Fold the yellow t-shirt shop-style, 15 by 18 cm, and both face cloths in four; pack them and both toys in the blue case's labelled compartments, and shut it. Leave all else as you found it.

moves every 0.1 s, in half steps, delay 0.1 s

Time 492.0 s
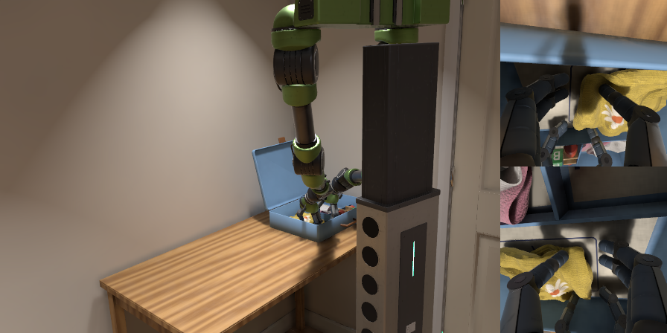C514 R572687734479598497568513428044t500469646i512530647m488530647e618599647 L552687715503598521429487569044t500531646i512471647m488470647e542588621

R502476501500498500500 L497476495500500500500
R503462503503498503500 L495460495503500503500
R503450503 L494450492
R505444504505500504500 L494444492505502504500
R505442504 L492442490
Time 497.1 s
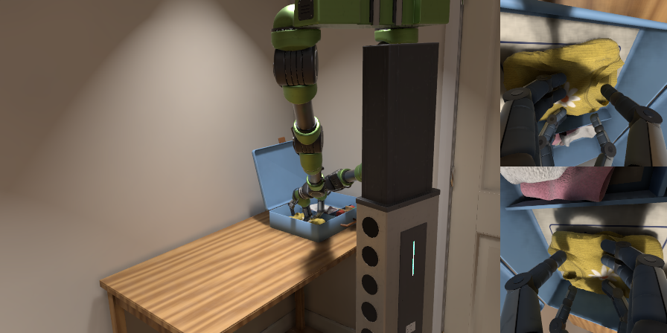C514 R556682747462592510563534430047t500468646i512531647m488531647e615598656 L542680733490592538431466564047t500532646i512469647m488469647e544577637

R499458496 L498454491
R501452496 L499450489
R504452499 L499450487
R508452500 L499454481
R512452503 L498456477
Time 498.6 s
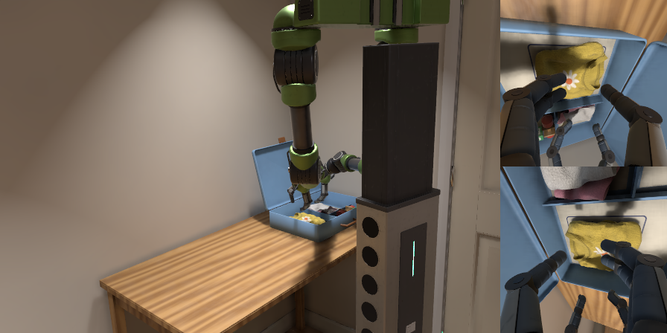C514 R561662748462592510563534430047t500468646i512531647m488531647e618599649 L541662724490592538431466564047t500532646i512469647m488469647e538593610

R506492502508486494500t500502500i500499500m500499500 L491486481501500498500
R511490507513478489500t500501500 L482478466
R512488509516472486500 L479474457499498498500
R514488510519468484500t500501500i500499500m500499500 L475470454
R514490510521466485500 L476470452499498498500
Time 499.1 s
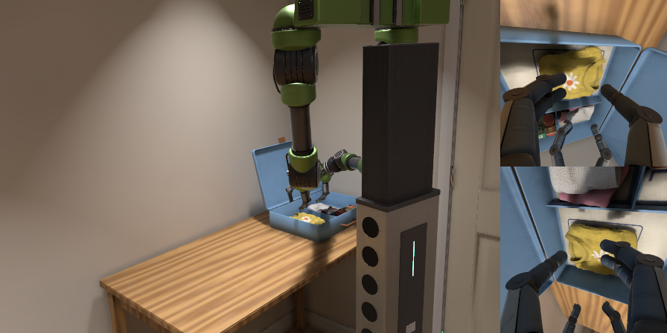C514 R562661750466593512574534442045t500469646i512530647m488531647e617599651 L538658719491592538431467564047t500532646i512469647m488469647e535596602

R514492510521466485500t500505499i500497499m500497499 L474472451
R516494511519466484500t500502500i500498500m500498500 L474474451498498499500
R516494511519466484500t500505499i500496499m500496499 L476476452498496499500
R518494511519466484500t500500501i500501500m500501500 L476478452
R518496511519466484500t500499500i500499500m500499500 L474482449499498498500
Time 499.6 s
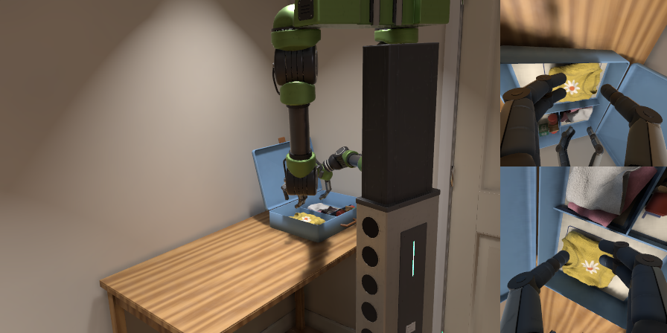C514 R566660752473595519589532468038t500473645i512527646m488528646e617598654 L533653709491593537429468563047t500532646i512469647m488469647e532598591

R518496509519466484500t500499500i500501500m500501500 L473484449498500499500
R518498509519466484500i500499501m500498501 L473486449496502501500
R518498511521466483500t500501500i500498500 L474486449495504503500
R518498511519466482500t500505499i500497500m500497500 L474488449495504503500
R518498511517468482500t500501500i500499500m500499500 L474488449495504503500
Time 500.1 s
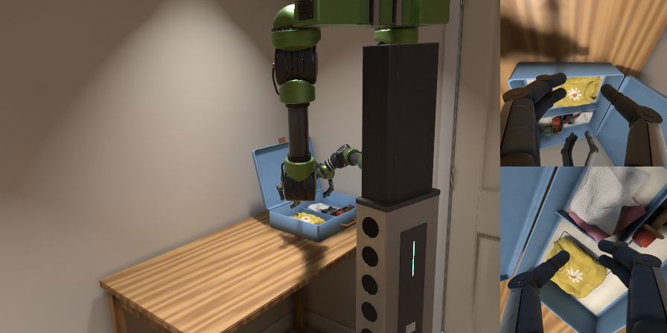C514 R570660755479594527597523496037t500472645i512527647m488527647e617598657 L527649698492593535430470565047t500532646i512469647m488469647e530599581

R520498512516468480500 L473488449495504503500
R520502512515468477500 L473488449495506503500
R519504514513468477500 L473490449497506503500
R519506514513468477500 L473490449496506505500
R521508514513468477500 L473490449495504505500
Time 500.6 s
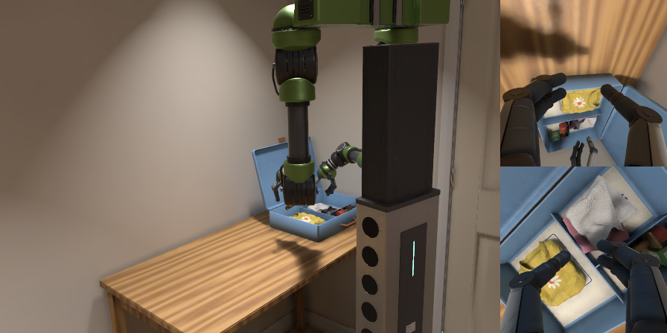C514 R574660759486593533597506522036t500474645i512526647m488526647e616597661 L521647687491594532433471568047t500532646i512469647m488469647e529599570

R522512512513468475500 L473492447495504505500
R522514512513468475500 L473492447495504503500
R522514512513468475500 L473492447495506503500
R523516513513470477500 L473492447495506503500
R523518515513470477500 L473494447495506503500
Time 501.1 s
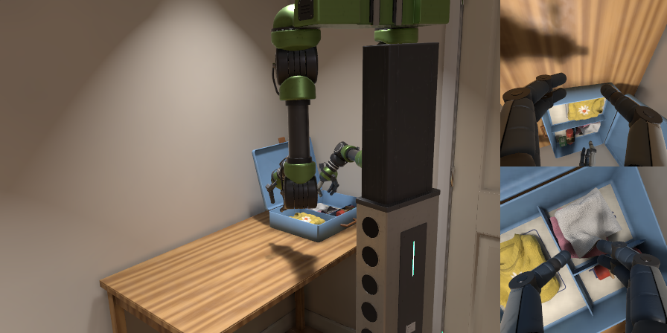C514 R579663762495592540588486544036t500473645i512526647m488526647e615596664 L515646676490595528437472572047t500532646i512469647m488469647e529598560

R523520515513468477500 L471496446495504503500
R523522515513468475500 L471496446496504505500
R523524513511468474500 L471496446496504505500
R523524513513470477500 L473496447495506505500
R520520512510474480500 L477496454
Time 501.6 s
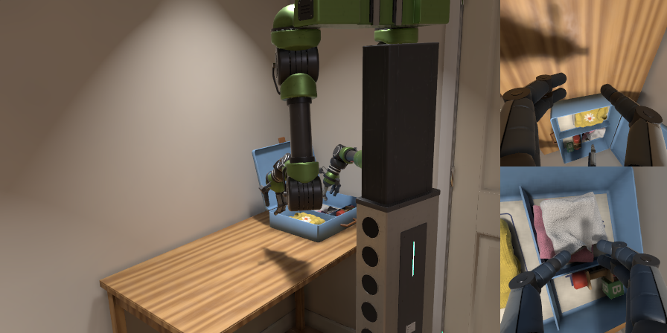C514 R584668766500588548571466561036t500473645i512526647m488526647e615595668 L509645665488596526440472575047t500532646i512469647m488469647e531595550

R516514509508480486500 L483498464
R509506505505488491500 L491500479
hold
R501500498
hold
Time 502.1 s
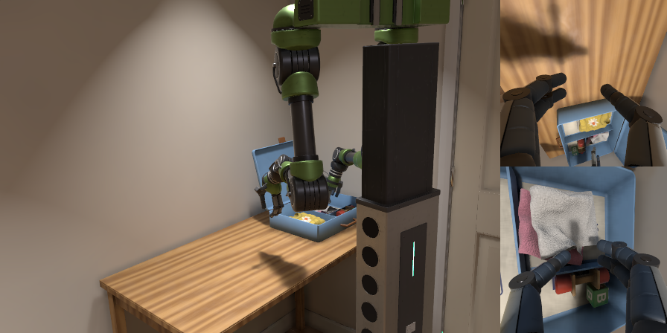C514 R587671768502585552561458567036t500473645i512526647m488526647e614594669 L506645660488596525441473576047t500532646i512469647m488469647e533594547

hold
R506502502
R511506507499500502500
R517512513501500504500
R520516518
R524520519501500504500
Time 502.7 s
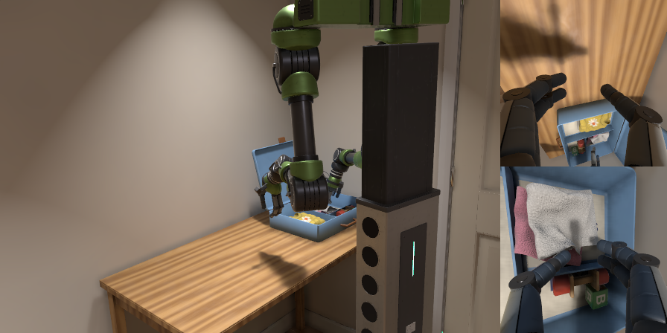C514 R589672769501586552561459567036t500473645i512526647m488526647e615594671 L506645660488596525441473576047t500532646i512469647m488469647e533594547

R524520519501498504500
R520516516499498504500
R515510512499500504500
R507506506499500502500
R504502501
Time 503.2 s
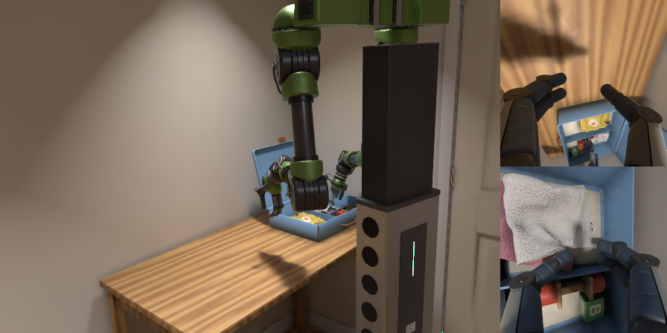C514 R593676773498586551562461568036t500473645i512526647m488526647e616592676 L506645660488596525441473576047t500532646i512469647m488469647e533594547

hold
hold
hold
R501502496498502499500
R500506494498504499500t500501500i500499500m500499500
R500510494496506499500t500500501
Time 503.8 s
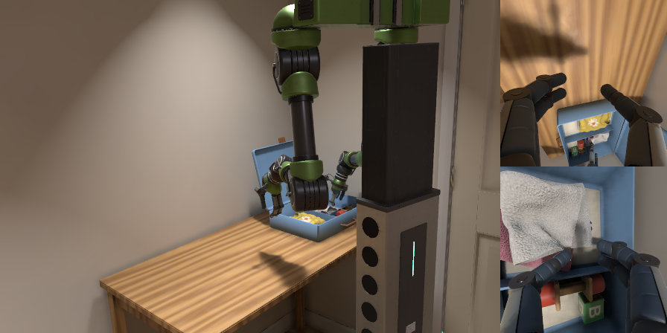C514 R593677773499586551563461568035t500474645i512526647m488526647e616592676 L506645660488596525441473576047t500532646i512469647m488469647e533594547

R500514492495508496500t500501500
R500516494495508496500t500504499i500497499m500496499
R498518493495506496500t500501500i500499500m500499500
R498518493t500504499i500497499m500497499
R497518495t500500501i500499500m500499500
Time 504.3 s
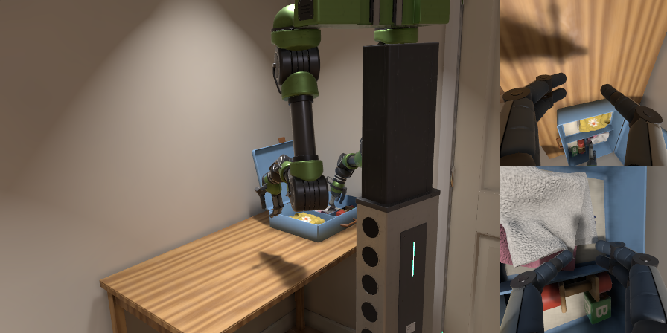C514 R593681772503588548565462566031t500476645i512524646m488524646e615591679 L506645660488596525441473576047t500532646i512469647m488469647e533594547

R499514496t500503499i500498500m500497500
R499512498t500501501i500498501
R498506499t500506498i500497499m500496499
R496502501t500502500i500498500m500498500
R495500503t500504498i500496499m500497499
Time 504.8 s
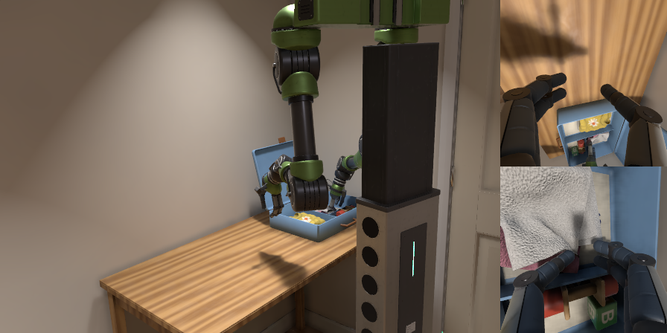C514 R592684772503588548565462566023t500481644i512521646m488520646e614590680 L506645660488596525441473576047t500532646i512469647m488469647e533594547

R495500503t500509497i500492498m500492498
R497500503t500500501i500500501m500500501
R496498505t500507498i500495499m500494499
R496498505t500497503i500500502m500500502
R495500503t500505499i500495499m500495499
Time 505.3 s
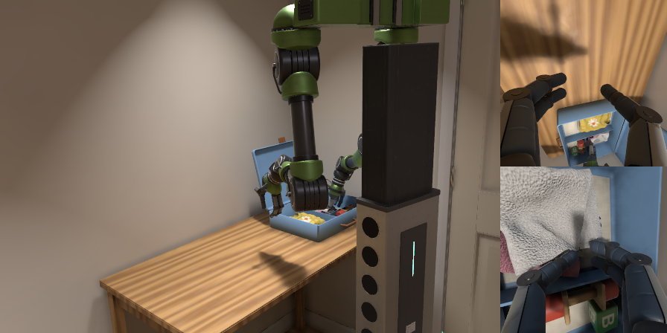C514 R591684773503588548565462566012t500486643i512516646m488515646e614589682 L506645660488596525441473576047t500532646i512469647m488469647e533594547

R498500501t500514494i500488496m500488496
Rt500497501i500501501m500502501
Rt500493503i500504502m500505502
hold
hold
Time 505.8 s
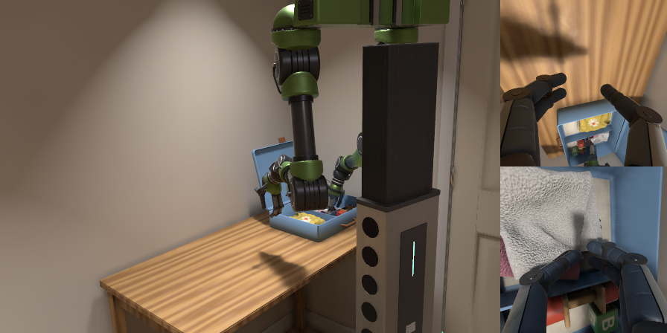C514 R591684774503588548565462566014t500484645i512515646m488515646e613588683 L506645660488596525441473576047t500532646i512469647m488469647e533594547

hold
R498498499496496499500m500499500
R498500499492492498500t500501500i500499500m500499500
R497500503487486496500t500505499i500496499m500496499
R499500504483482495500t500502500i500498500m500498500
R498498506483484495500t500505498i500496499m500496499
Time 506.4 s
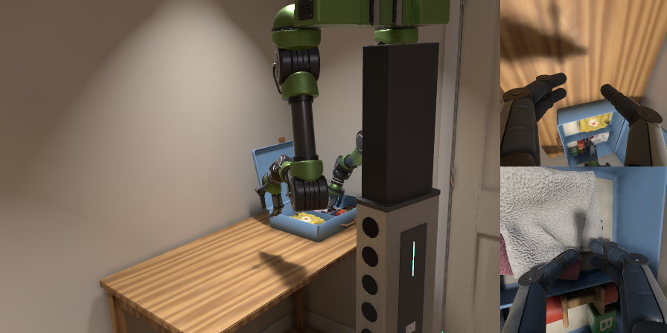C514 R591685774502590543561465571011t500486645i512514646m488514646e612584690 L506645660488596525441473576047t500532646i512469647m488469647e533594547

R499498502487486496500t500502500i500498500m500498500
R497500497t500506498i500495499m500495499
R498500493496496499500t500516493i500488495m500488495
Rt500502499i500498499m500498499
Rt500509496i500492497m500492497
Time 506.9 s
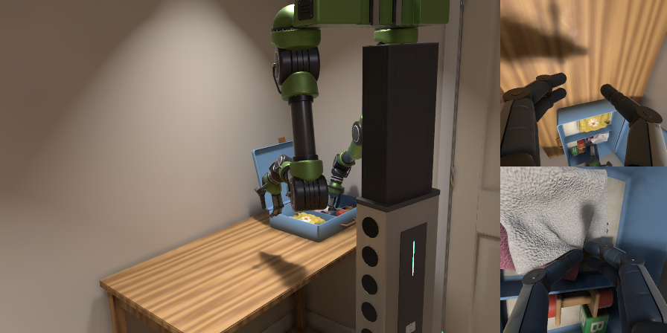C514 R590685775501593536554469578000t500496641i512506644m488506644e611579697 L506645660488596525441473576047t500532646i512469647m488469647e533594546

Rt500494503i500503502m500503502
Rt500504499i500496499m500496499
Rt500515492i500487494m500487494
Rt500526482i500479488m500479488
Ri500480489m500480489
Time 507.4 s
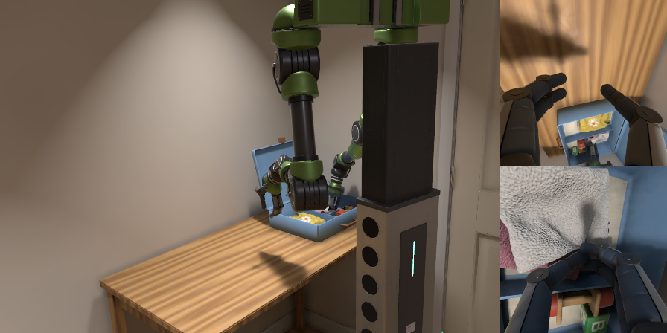C514 R590685774501593536554469578000t500499640i512503643m488503643e611579697 L506645660488596525441473576047t500532646i512469647m488469647e533594547

Rt500521485
Rt500518488
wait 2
R502498501504502499500
R503496503506502500500
R507498506511504499500
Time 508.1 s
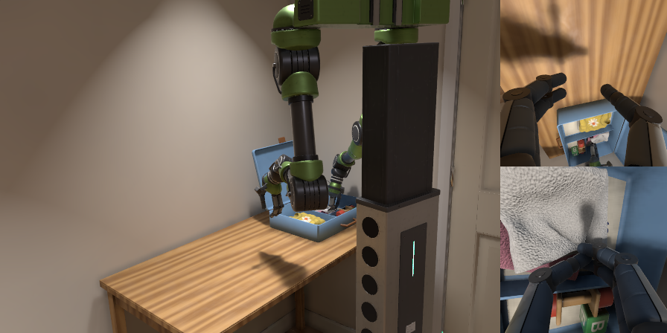C514 R590685775501593538555468577000t500502639i512501642m488501642e611580696 L506645660488596525441473576047t500532646i512469647m488469647e533594546

R510496509513504497500
R512498509515504498500
R511498511515504498500
R509498511517506498500
R509500511517506498500
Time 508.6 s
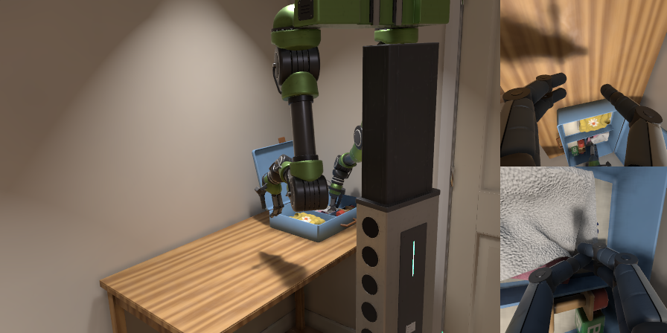C514 R593685778504588547557459572000t500502639i512501642m488501642e612583691 L506645660488596525441473576047t500532646i512469647m488469647e533594546

R509502511515506498500
R509502513515506500500
R506504510513506499500
R504502507510504501500t500514491i500487493m500487493
Rt500509495i500492496m500492496
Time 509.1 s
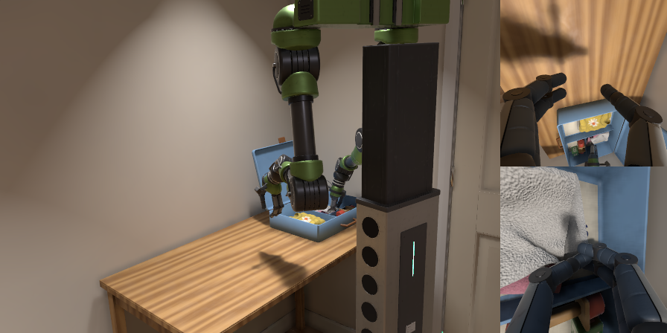C514 R594686780507583555559452565000t500502639i512501642m488501643e613585688 L506645660488596525441473576047t500532646i512469647m488469647e533594547

Rt500517488i500484491m500484491
Rt500519487i500483490m500482490
Ri500482490
Ri500483490m500483490
hold
R501494498t500512493i500489494m500489494
R501488498t500497502i500502501m500502501
R499482498t500486506i500511504m500511504
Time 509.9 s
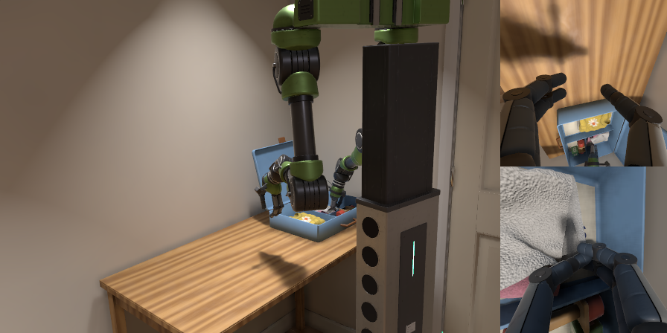C514 R594685781506583556560452564000t500501640i512501643m488501643e613586688 L506645660488596525441473576047t500532646i512469647m488469647e533594547

R499478496t500486505i500511503m500511503
R497474495t500484505i500512503m500512503
R500472494t500492502i500506501m500506501
R498472493498500501500t500491501i500508500m500508500
R498474491495500505500t500496500i500504500m500504500
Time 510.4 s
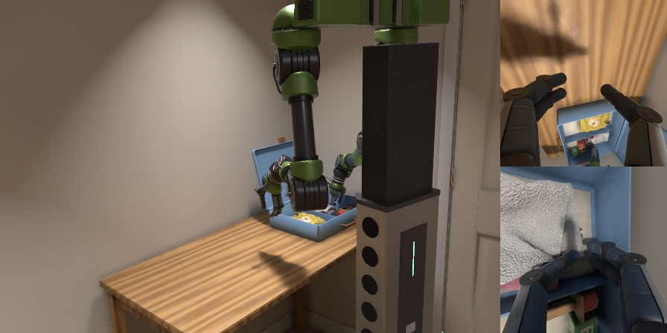C514 R594680780506583556560452564013t500484645i512514646m488514647e614588683 L506645660488596525441473576047t500532646i512469647m488469647e533594547

R500472494495500505500t500492500i500509500m500509500
R500474492495498505500t500497500i500504500m500504500
R500478492495498505500t500493500i500507500m500507500
R498484491
hold
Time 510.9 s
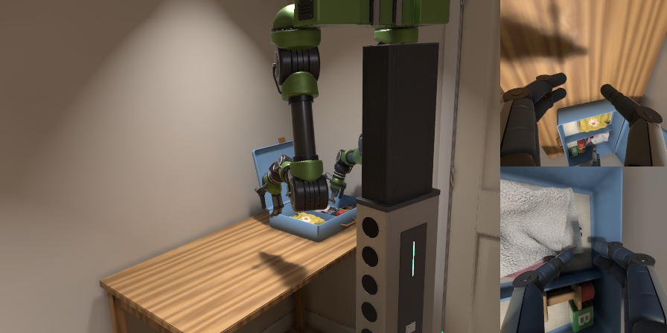C514 R594675779503585552561457567031t500475645i512523647m488523647e615589682 L506645660488596525441473576047t500532646i512469647m488469647e533594547

hold
hold
R501498498
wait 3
R496496493
R491494487
R484492477
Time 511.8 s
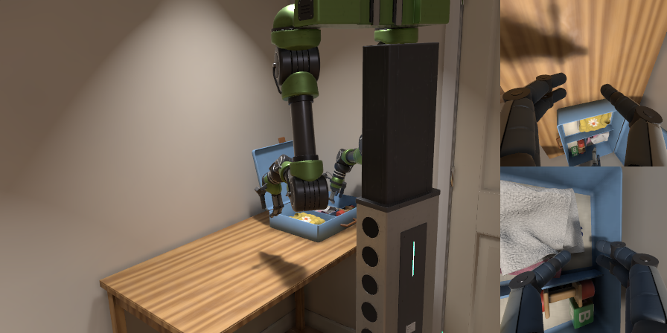C514 R593675778503585552561457567034t500474645i512525647m488525647e614590680 L506645660488596525441473576047t500532646i512469647m488469647e533594547

R478490473
R475490468
R477488471
R481490472
R485492479
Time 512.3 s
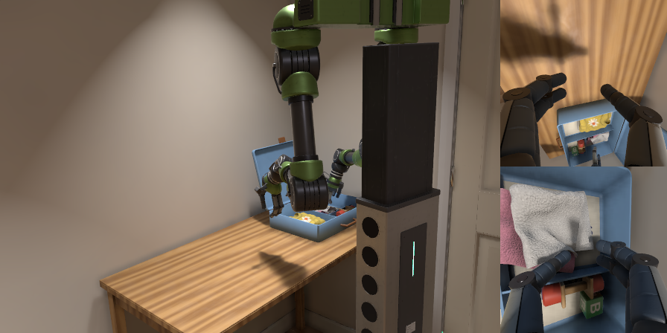C514 R588673772503585552561457567034t500474645i512525647m488525647e614593674 L506645660488596525441473576047t500532646i512469647m488469647e533594547

hold
hold
hold
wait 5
R501500504t500502500i500498500m500498500
R503504511502500499500t500507498i500495499m500494499
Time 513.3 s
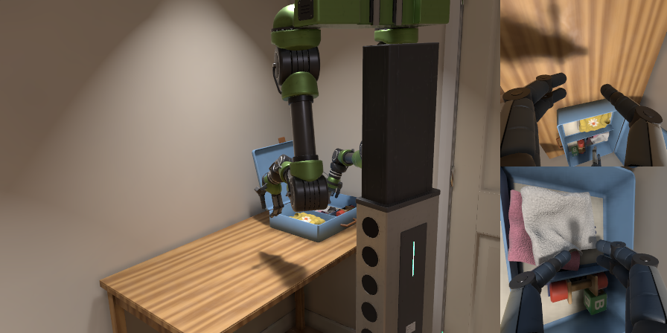C514 R587673771503585552561457567034t500474645i512525647m488525647e614593673 L506645660488596525441473576047t500532646i512469647m488469647e533594547

R503510518503502497500t500504499i500497499m500497499
R505516518505502497500t500513496i500490497m500490497
R503520518505502495500t500500501i500499500m500499500
R503520518505500495500t500508497i500493498m500492498
R502522515505500495500t500498503i500501502m500501502
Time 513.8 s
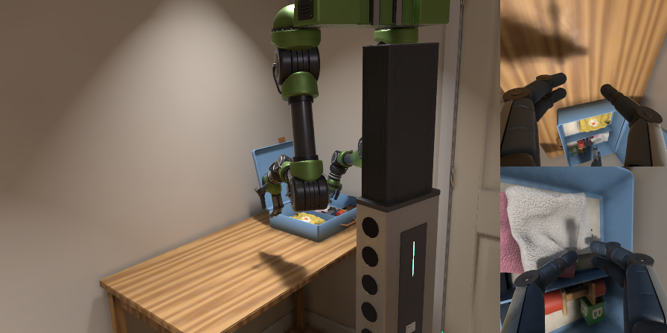C514 R588676775506584555560454565018t500482644i512518645m488517645e613591677 L506645660488596525441473576047t500532646i512469647m488469647e533594547

R501522511505500495500t500504499i500498500m500498500
R502522507t500512495i500491497m500491497
R501524502503502497500t500501500i500499500m500499500
R502526501502502499500t500507498i500494498m500494498
R501526498t500491505i500505503m500506503
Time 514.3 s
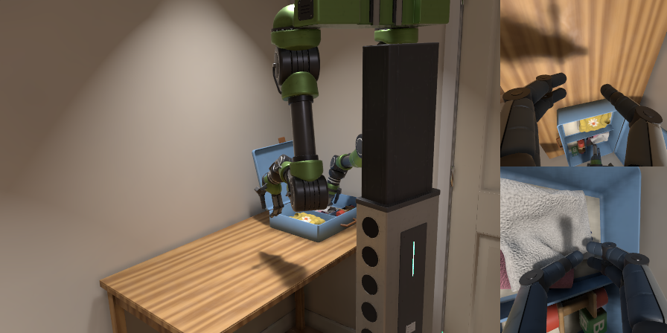C514 R588682777508582557559450563007t500489642i512513644m488512644e611589681 L506645660488596525441473576047t500532646i512469647m488469647e533594547

R501522498t500493503
R501516498m500505502
R503510503
R507504506
R508502508
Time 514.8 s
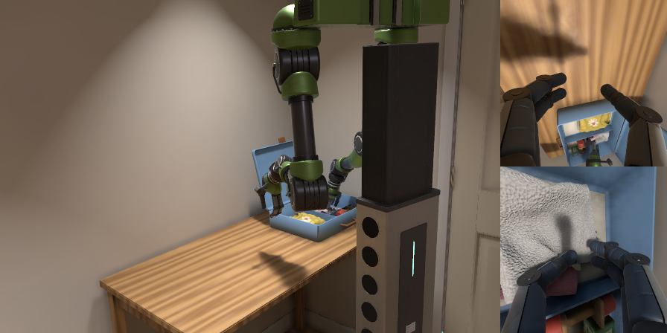C514 R589686778508582557559450563017t500482645i512517647m488517646e611587684 L506645660488596525441473576047t500532646i512469647m488469647e533594547

R510502509
R509500511
R509500511
R509500511
R508502508t500499500
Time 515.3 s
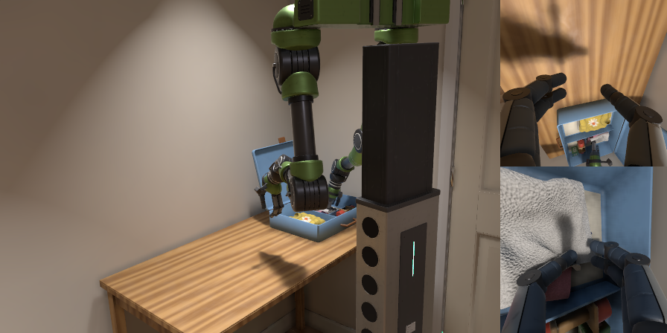C514 R591686781508582557559450563017t500483645i512517647m488517646e611585688 L506645660488596525441473576047t500532646i512469647m488469647e533594547

R507500506
Rt500499501
hold
Rt500499501
hold
R501498498t500498500
R501492498
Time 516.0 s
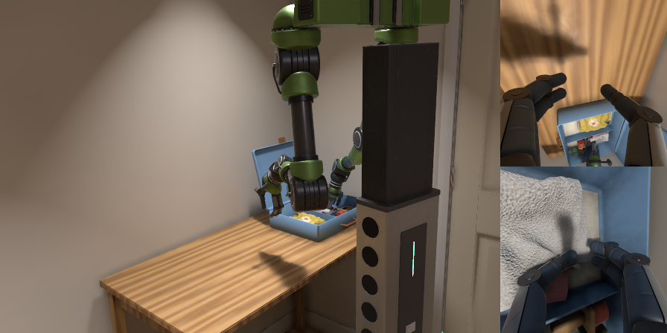C514 R591686782508582557560450563017t500482646i512517647m488517646e611584690 L506645660488596525441473576047t500532646i512469647m488469647e533594547

R501484498
R501472498
R501464498t500496500i500504500m500504500
R499458496499500502500t500497500
R498460491497498503500t500497500i500504500m500504500
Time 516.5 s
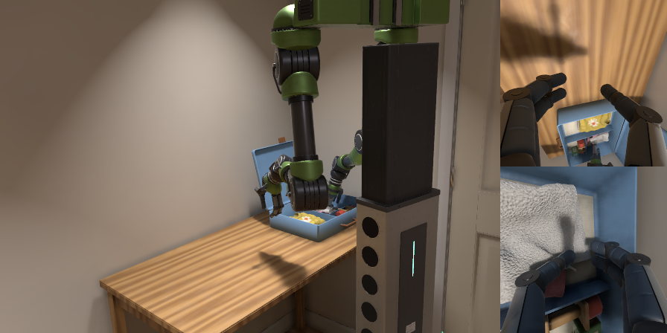C514 R591681781508582557560450563024t500479646i512519647m488519646e612587685 L506645660488596525441473576047t500532646i512469647m488469647e533594547

R495460488495498505500t500497500i500504500m500504500
R493462481495498505500t500497500i500504500m500504500
R490464476494498507500t500495500i500505500m500506500
R490468470494498507500m500504500
R490472475t500496500i500504500m500504500
